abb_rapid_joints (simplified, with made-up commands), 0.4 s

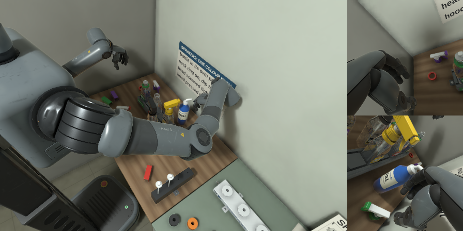R joints 44 42 -39 64 95 -66 -88, 652 -233 163, 23 2 -97, -5 100 1, 38, tips 17 19 123, 26 74 125, 6 74 124, -15 74 121. L joints 4 21 -14 120 3 -85 31, 532 253 254, 0 1 -100, -98 -18 -1, 39, tips 17 -19 123, 26 -75 125, 6 -74 125, -15 -75 121. Torso joints 785. Base. Camera -6 -488 907, 54 35 -77, 63 -77 9
T_ROB_R: MoveAbsJ [43.8,42.3,-39.4,63.8,94.6,-66.3,-87.9], v10, fine, tool0;
T_ROB_R: g_MoveTo 38.2;
T_ROB_R: Set_thumb [16.7,19.4,123.4];
T_ROB_R: Set_index [26.0,74.0,124.8];
T_ROB_R: Set_middle [5.6,74.2,124.5];
T_ROB_R: Set_ring [-15.0,74.2,121.0];
T_ROB_L: MoveAbsJ [3.7,21.3,-13.6,120.4,3.0,-85.5,31.5], v10, fine, tool0;
T_ROB_L: g_MoveTo 38.6;
T_ROB_L: Set_thumb [16.8,-19.5,123.4];
T_ROB_L: Set_index [26.1,-74.7,124.5];
T_ROB_L: Set_middle [5.6,-74.3,124.5];
T_ROB_L: Set_ring [-15.1,-74.6,120.9];
Set_torso [785.0];
Set_base [0.0,0.0,0.0];

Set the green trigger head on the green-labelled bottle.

T_ROB_R: MoveAbsJ [42.6,36.1,-39.9,54.1,92.8,-61.3,-95.1], v200, fine, tool0;
T_ROB_R: g_MoveTo 38.0;
T_ROB_R: Set_thumb [16.7,19.2,123.4];
T_ROB_R: Set_index [25.8,73.6,124.7];
T_ROB_R: Set_middle [5.6,74.6,124.4];
T_ROB_R: Set_ring [-14.8,73.9,120.9];
T_ROB_L: g_MoveTo 38.7;
T_ROB_L: Set_thumb [16.8,-19.1,123.5];
T_ROB_L: Set_index [26.0,-74.8,124.5];
T_ROB_L: Set_middle [5.6,-74.2,124.5];
T_ROB_L: Set_ring [-15.5,-74.4,120.9];
